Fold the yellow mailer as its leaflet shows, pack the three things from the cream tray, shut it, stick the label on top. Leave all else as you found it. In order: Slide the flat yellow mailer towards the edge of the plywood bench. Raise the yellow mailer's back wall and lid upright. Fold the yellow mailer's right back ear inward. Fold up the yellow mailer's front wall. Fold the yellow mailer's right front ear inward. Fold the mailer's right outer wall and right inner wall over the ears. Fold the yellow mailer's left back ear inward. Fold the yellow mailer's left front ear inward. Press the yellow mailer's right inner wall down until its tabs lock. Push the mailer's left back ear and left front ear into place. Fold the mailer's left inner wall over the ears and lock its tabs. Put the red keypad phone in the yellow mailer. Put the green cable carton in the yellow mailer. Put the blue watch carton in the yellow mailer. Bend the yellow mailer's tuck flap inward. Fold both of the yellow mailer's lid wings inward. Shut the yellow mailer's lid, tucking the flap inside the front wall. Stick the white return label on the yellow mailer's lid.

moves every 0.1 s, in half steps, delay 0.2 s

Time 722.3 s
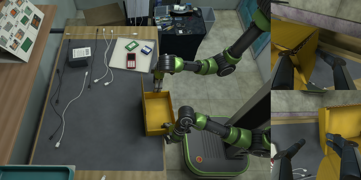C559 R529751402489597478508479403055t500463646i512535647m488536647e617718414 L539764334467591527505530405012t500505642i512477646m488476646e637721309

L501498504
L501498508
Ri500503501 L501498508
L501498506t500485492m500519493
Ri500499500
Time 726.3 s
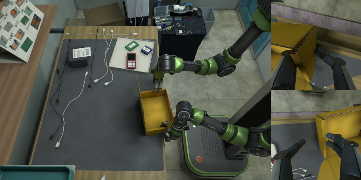C559 R529751402489597478508479402056t500463646i512536647m488536647e617718414 L537765336468593519506522403003t500503640i512483646m488483647e634721310

L501498506461500498500
L501498506471500498500
hold
hold
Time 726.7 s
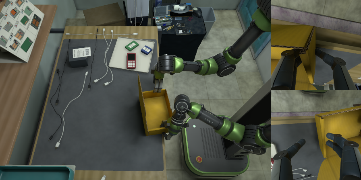C559 R529751402489597478508479402056t500463646i512536647m488536647e617718414 L537765336469595500506502400003t500504641i512483646m488484646e630720313

hold
hold
R484492498 L473500498500504500500
R464484499 L445502496500508500500
R441486501500502500500 L422502494500510500500
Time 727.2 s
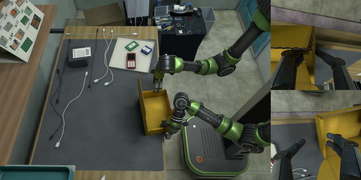C559 R529751401489597478508479402056t500463646i512536647m488536647e617718414 L537764337470595497506498400003t500504642i512483645m488485646e628720314

R432494504500504500500 L416500495500512500500
R426500505500506500500 L416498495500512502500
R426500507500508500500 L419498496500512502500
R426500507500508500500 L419498496500512502500
